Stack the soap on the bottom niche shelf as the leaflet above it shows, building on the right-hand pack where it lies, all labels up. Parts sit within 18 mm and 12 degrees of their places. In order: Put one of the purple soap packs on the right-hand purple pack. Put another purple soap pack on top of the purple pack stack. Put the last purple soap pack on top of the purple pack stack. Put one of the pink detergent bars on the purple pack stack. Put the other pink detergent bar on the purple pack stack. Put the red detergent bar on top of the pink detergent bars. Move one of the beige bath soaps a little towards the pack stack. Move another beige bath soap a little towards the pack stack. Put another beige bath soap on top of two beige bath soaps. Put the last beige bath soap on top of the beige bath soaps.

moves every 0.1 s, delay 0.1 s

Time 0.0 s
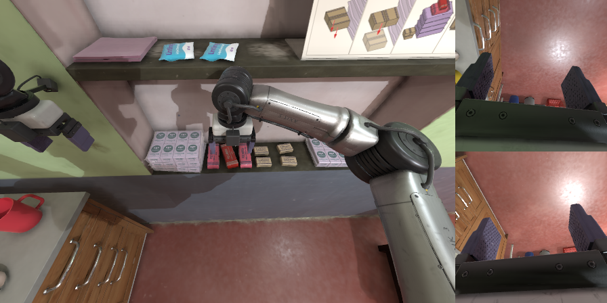C553 R502588320500600500600500503094e577560293 L400572309500600500600500503094e368523234 E498552

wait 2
R498501499500501501500
R495503499499501503500
R492505498498502505500
R489507497498503508500e502504500
R486508495497504510500e503506500
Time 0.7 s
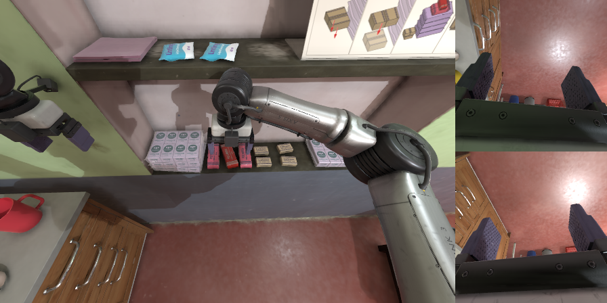C553 R500589319495600498600505500094e577562293 L400572309500600500600500503094e368523234 E498552

R484508494496505512500e504508500
R481509493495506514500e504510500
R478509492494507516500e504512500
R476508490492508517500e503513500
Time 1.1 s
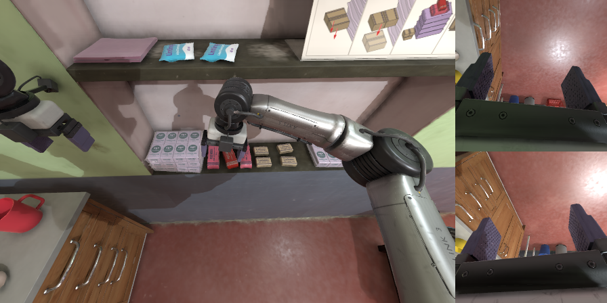C553 R492593316477597494597523492094e579566293 L400572309500600500600500503094e368523234 E498552

R474506489490510519500e506513499
R472505489488512520500e505517499
R472502489487513522500e505517499
R471500489485514523500e506521498
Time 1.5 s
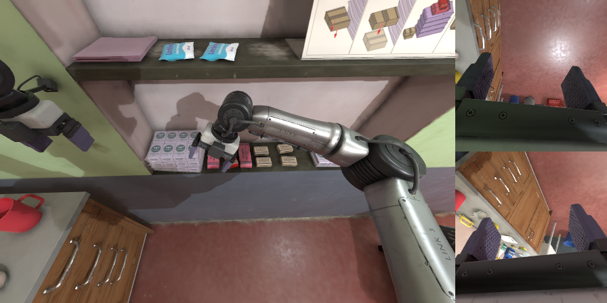C553 R481595312451586486585545473094e581572293 L400572309500600500600500503094e368523234 E498552

R472496490483515524500e508521497
R474492492480516524500e507519497
R477489494478517524500e508521496
R479486497476518525500e508524495
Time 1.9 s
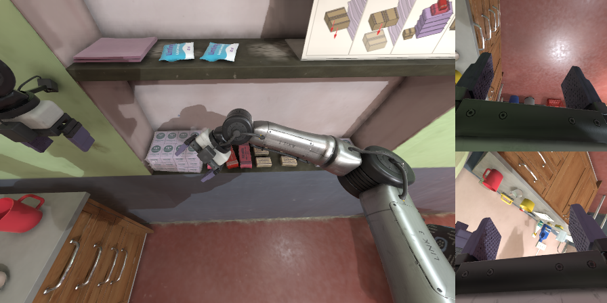C553 R470593308422560481559558444094e583580292 L400572309500600500600500503094e368523234 E498552

R483485501474519526500e507523495
R487484505472520526500e508523494
R493484510470520525500e508523493
R498484514469520525500e508524492
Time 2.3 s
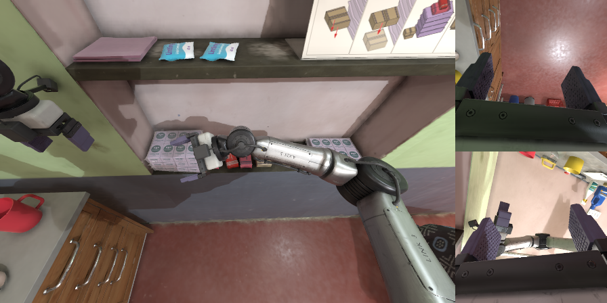C553 R464587309403522490519544413094e586589289 L400572309500600500600500503094e368523234 E498552

R504487518469520525500e509524491
R509491521468520525500
R515495524467520525500
R520500526467520525500
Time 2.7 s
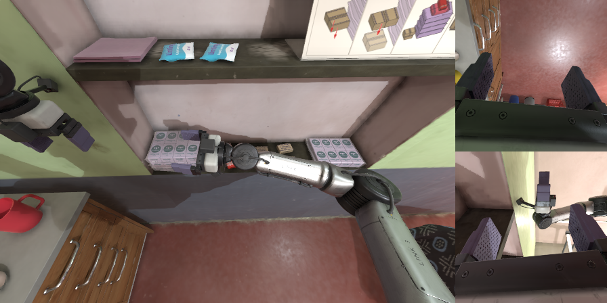C553 R466582317402488516484501401094e590598286 L400572309500600500600500503094e368523234 E498552

R524506527468521524500e507523489
R528511527469521524500e507519490
R532516526470521523500e507519489
R535521524472521522500e507519488
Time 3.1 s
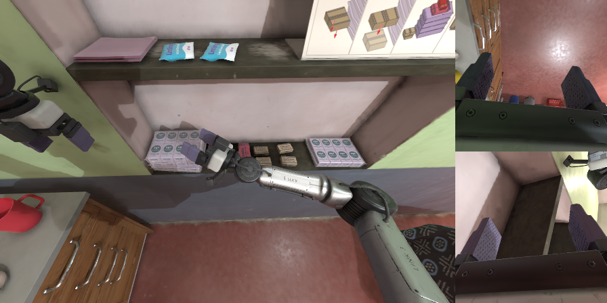C553 R476585328419473552466450420094e593607281 L400572309500600500600500503094e368523234 E498552

R537526520473521521500e506518488
R538530516474521520500e506516489
R538533513476521519500e506516489
R538533509478521517500e505515489
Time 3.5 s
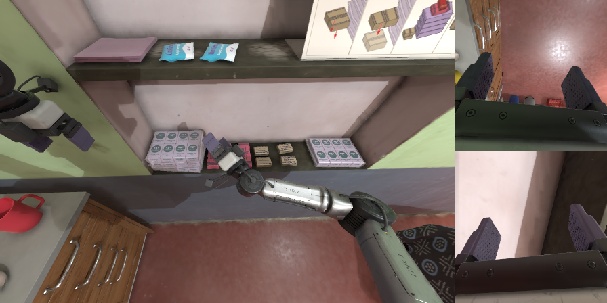C553 R492596336447479582468416457094e596614277 L400572309500600500600500503094e368523234 E498552

R537534504480520516500e505514489
R535533500482519514500e505512489
R533532498484519512500e504512490
R531530496485518511500e503510491
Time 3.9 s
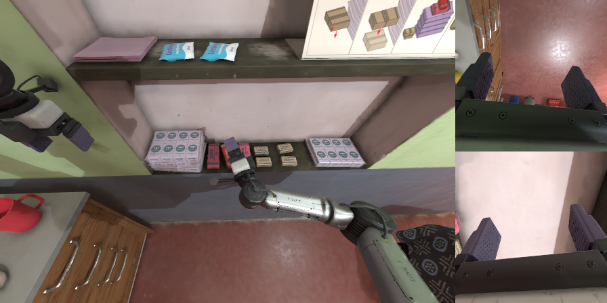C553 R507610337475495597481402490094e598619272 L400572309500600500600500503094e368523234 E498552

R528528493487516509500e503509492
R526524491489515508500e503507493
R523522491491513506500e502507494
R519518492492512505500e502506495
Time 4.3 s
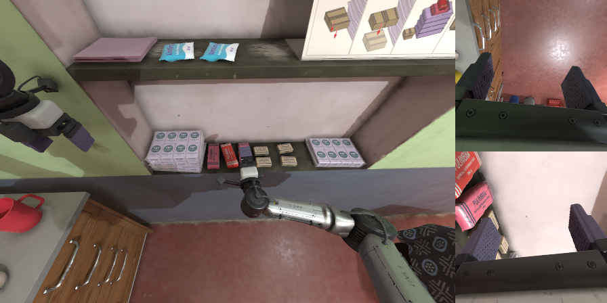C553 R518621334497511599494401511094e599622269 L400572309500600500600500503094e368523234 E498552

R515516493493510504500e501505495
R512512494495508503500e501504496
R509509495497505502500e501502497
R505505497498503501500
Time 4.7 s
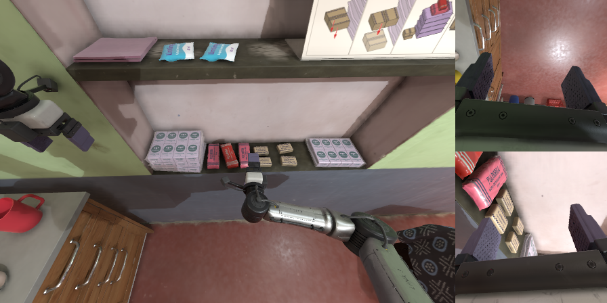C553 R524627331509520598501402520094e600624267 L400572309500600500600500503094e368523234 E498552

R502502499
hold
R500500500
hold
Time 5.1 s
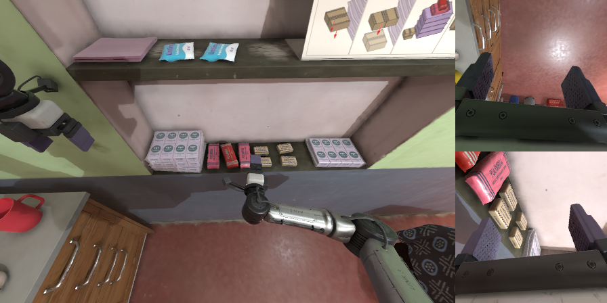C553 R525628330510521597502402521094e600624267 L400572309500600500600500503094e368523234 E498552

hold
R500496500e500496500 L500496500e500496500
R500488500e500488500 L500488500e500489500
R500480500e500480501 L500480500e500481500
R500477501e500478501 L500477500e500477500
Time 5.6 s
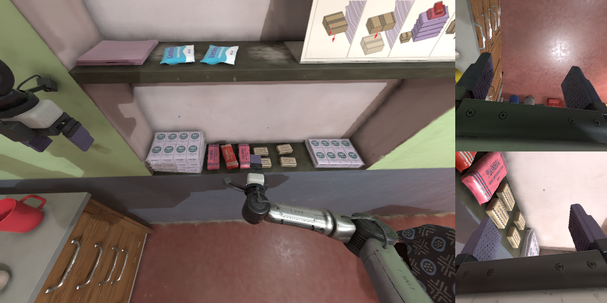C553 R525628330510521597502402521094e600624267 L400572309500600500600500503094e368523234 E498552

R500479500e500479500 L500479500e500478500
R500485500e499484499 L500485500e500484501
Re500492500
hold
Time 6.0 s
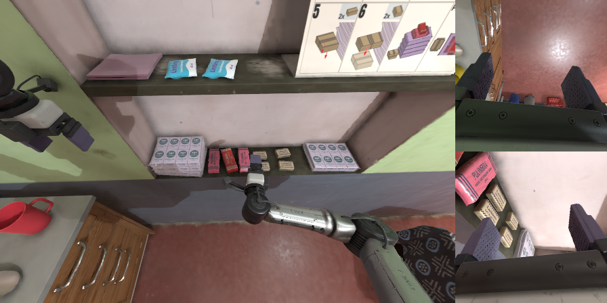C553 R525628330510521597502402521094e600624267 L400572309500600500600500503094e368523234 E498552

hold
hold
R500499500
B500500502
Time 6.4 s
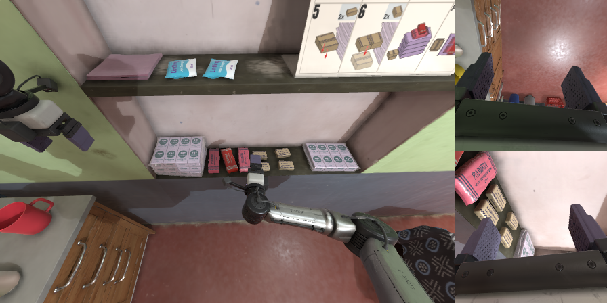C553 R525628330510521597502402521094e600624267 L400572309500600500600500503094e368523234 E498552

B500500510
B500500525
B500500541
B500499555
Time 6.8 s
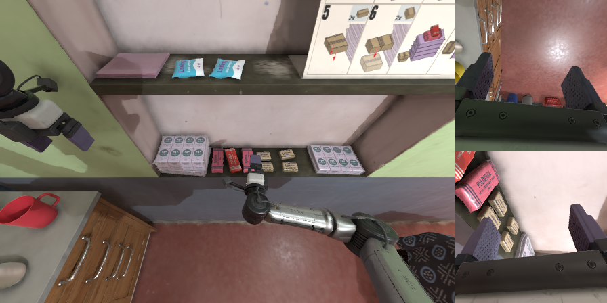C553 R525628330510521597502402521094e600624267 L400572309500600500600500503094e368523234 E498552

B500499565
B500499572
B500500576
B500500576
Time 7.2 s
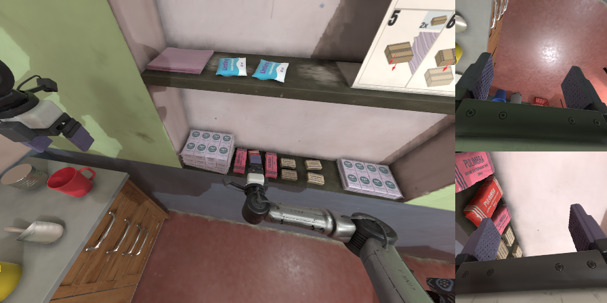C553 R525628330510521597502402521094e600624267 L400572309500600500600500503094e368523234 E498552

B500500571
B500499562
B500499551
B500500538
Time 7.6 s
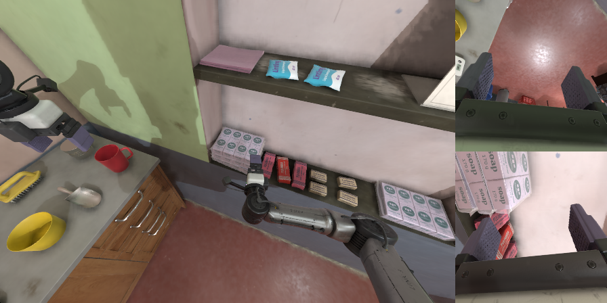C553 R525628330510521597502402521094e600624267 L400572309500600500600500503094e368523234 E498552

B500500522
hold
hold
hold
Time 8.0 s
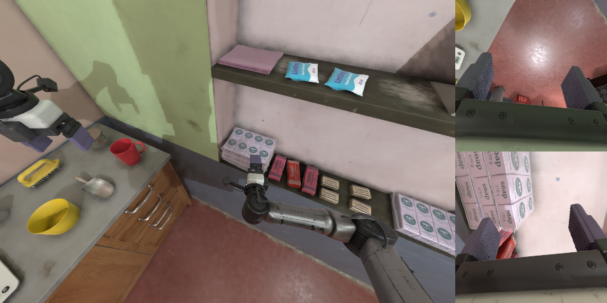C553 R525628330510521597502402521094e600624267 L400572309500600500600500503094e368523234 E498552

hold
hold
hold
E499499
E484492
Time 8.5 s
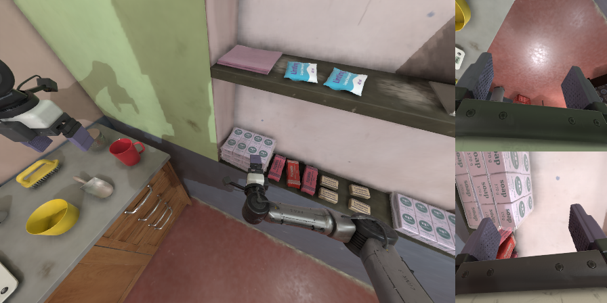C553 R525628330510521597502402521094e600624267 L400572309500600500600500503094e368523234 E498552

E456479
E421463
E392449
E378443
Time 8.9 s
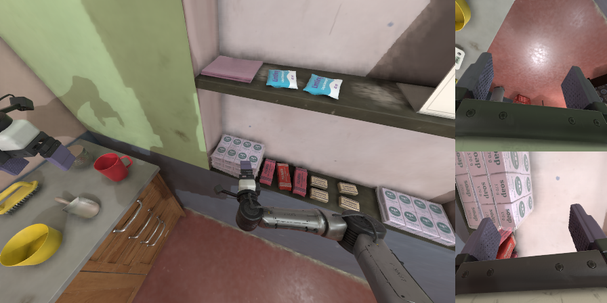C547 R506630332492521597498402521094e591626284 L387574288500600500598500521094e370525208 E488547

E383445
E406456
E442472
hold
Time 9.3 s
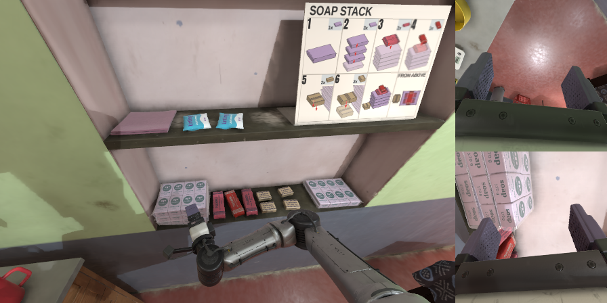C535 R459635322449521584489402518094e557630317 L373579229500600500578500563094e393530150 E461535

hold
hold
hold
hold
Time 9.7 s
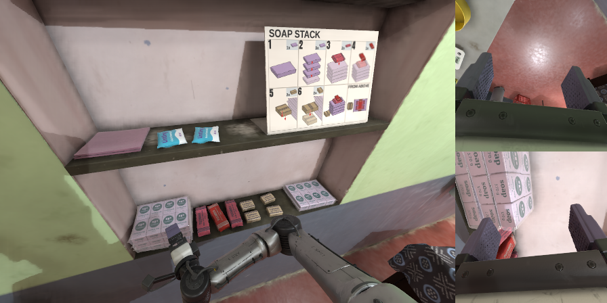C533 R453635319444521580488402517094e551631320 L373580221500600500574500567094e398531144 E458533

hold
R495499508499502500476
R488499518499504499500
R476497532498508499500
R468496544497511499500
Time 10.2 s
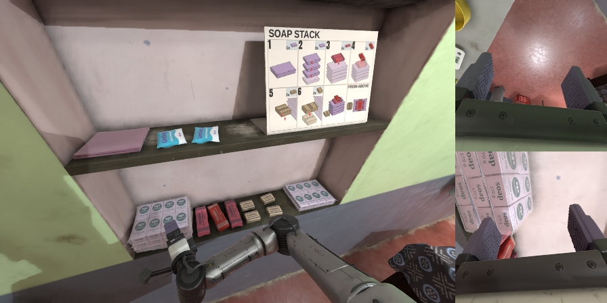C533 R449635326449523583488403519082e547630320 L373580221500600500574500567094e398531144 E458533

R462495552496513499500e460487498
R461496555496514498500e456483496
R461495554496514498500e453481493
R464496549496512498500
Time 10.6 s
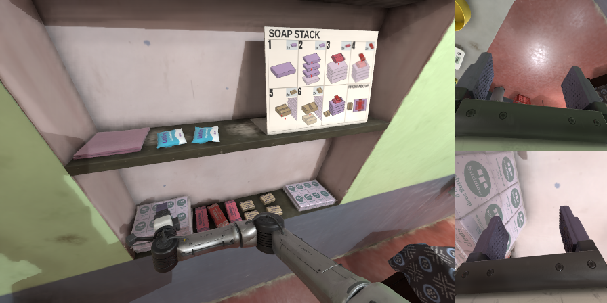C533 R433633348466528590490404526070e529624318 L373580221500600500574500567094e398531144 E458533

R473497537497509499500
R483498524498506500500
R492499511499503500500
hold
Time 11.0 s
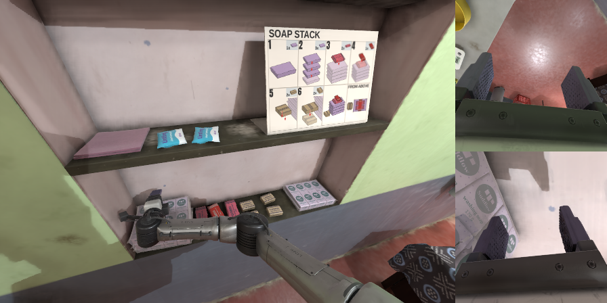C533 R425632359476531592492405530070e518620315 L373579221500600500574500567094e398531144 E458533

hold
hold
hold
R501509500
R502517499
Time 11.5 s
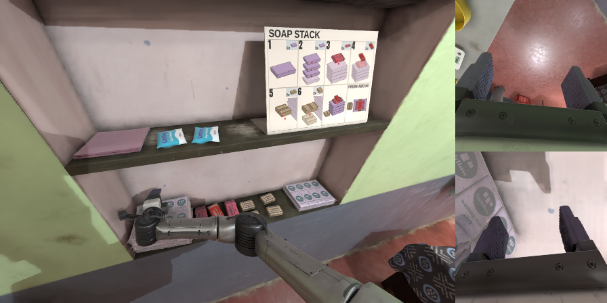C533 R425633359476531592492405530070e518620315 L373579221500600500574500567094e398531144 E458533

R503523497
R502521496 L500500500
R501514497
R502513495
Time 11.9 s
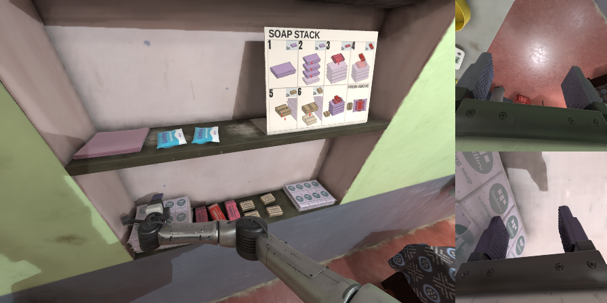C533 R425638358475530592493405529067e519623313 L373580222500600500574500567094e398531143 E458533

R504512487499501499500
R507512476
R510513466
R511513464e508510498
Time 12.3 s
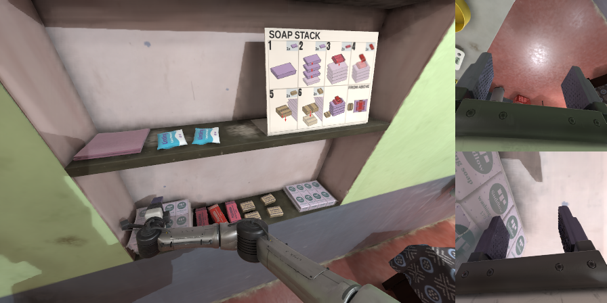C533 R427638352476528593493404528067e520625312 L373580222500600500574500567094e398531143 E458533

R510512468
R508512472
R506510480
R504506487
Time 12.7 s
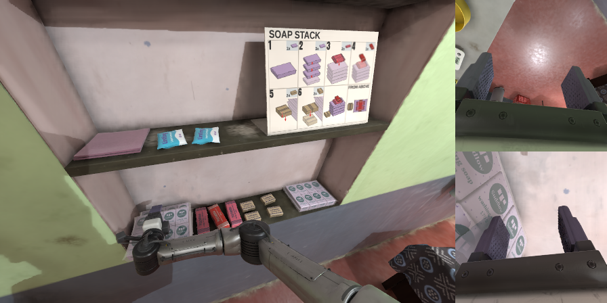C533 R430638343476528593493404528068e522627312 L373579222500600500574500567094e398531143 E458533

R503498491
R504491488499500500500
R507491473502500501500
R510495458506500502500
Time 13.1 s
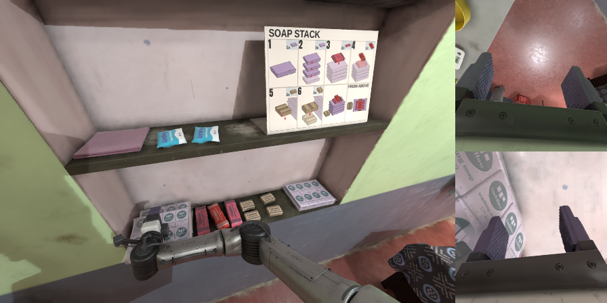C533 R431635338476528593493404527070e522628312 L373579221500600500574500567094e398531144 E458533

R514501443509500502500
R516503439510500502500e498513488
R513509451509500502500e498515486
R508516469509500503500e502523480
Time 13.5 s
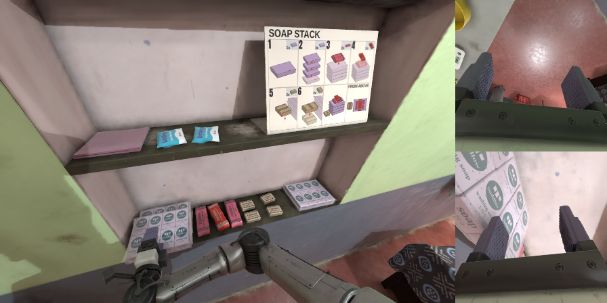C533 R437637315475516596496401515070e522634307 L373579221500600500574500567094e398530144 E458533

R504530485509500503500e509533473
R502540494509500502500e509528476
R501537499508500501500
R499526501506500501500
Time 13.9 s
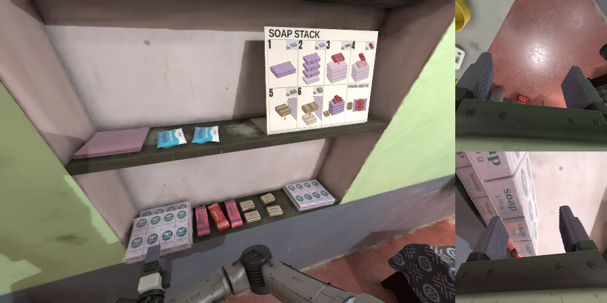C533 R438650311475503597499400503070e525644299 L373579221500600500574500567094e398530144 E458533

R499514501503500501500
R500506499
hold
R500500500500500500500
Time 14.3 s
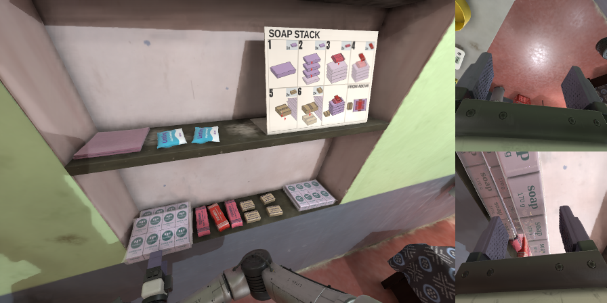C533 R438654311475500597500400500070e525645297 L373580221500600500574500567094e398531144 E458533

R500500502
R498500508
R496500517
R493500529
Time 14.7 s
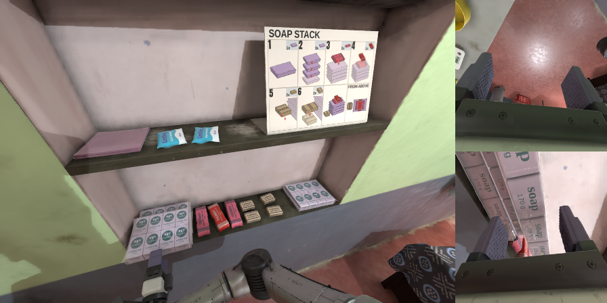C533 R437654315475500597500400500070e525645298 L373580221500600500574500567094e398531144 E458533

R491500535
R492500532
R494500523
R497500512
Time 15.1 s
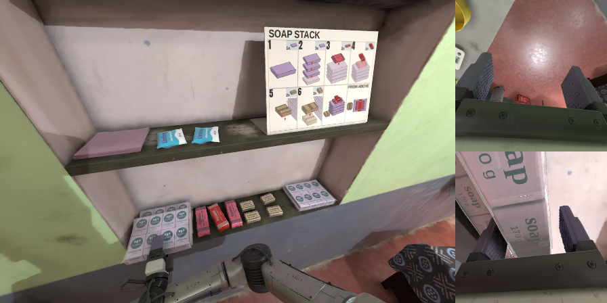C533 R434654327475500597500400500070e524642301 L373579221500600500574500567094e398531144 E458533

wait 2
R500500500500500500460
R500500500500500500460
R500500500500500500460
hold
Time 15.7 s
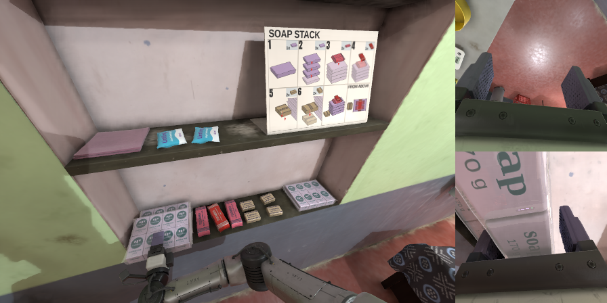C533 R434654328475500597500400500070e524641301 L373580221500600500574500567094e398531144 E458533

hold
R500500500500500500465
hold
hold
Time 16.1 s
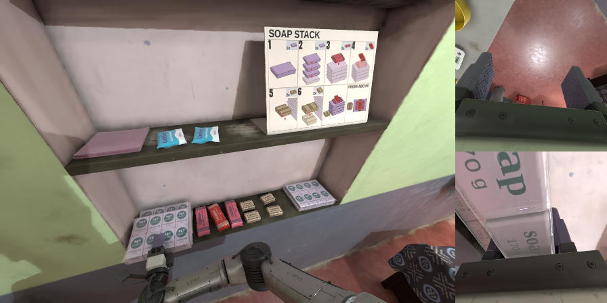C533 R434654328475500597500400500040e524641301 L373580221500600500574500567094e398531144 E458533

hold
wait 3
R500494500
R501486500e500494507
R505480502
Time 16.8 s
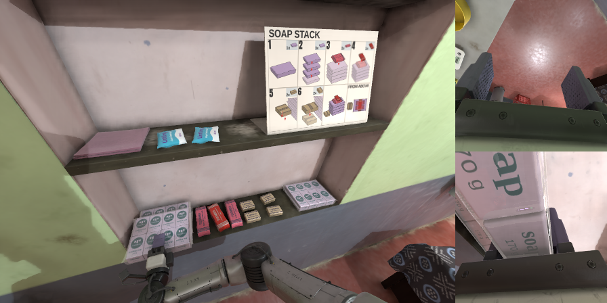C533 R434653328475502597499400502040e524641302 L373579221500600500574500567094e398530144 E458533

R512479506
R526485511
R540493513
R554499517e551500521
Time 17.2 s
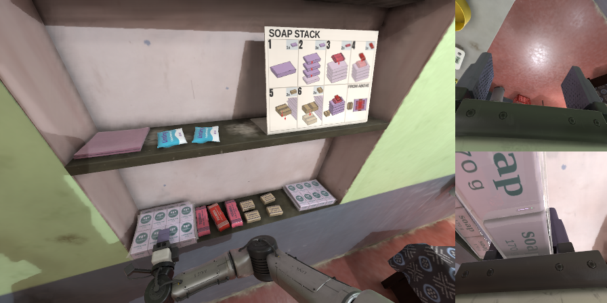C533 R444648331474503597499400503040e534640308 L373579221500600500574500567094e398530144 E458533

R562500520e559497522
R566500522e563493520
R566500522e564490516
R566500521e564487512
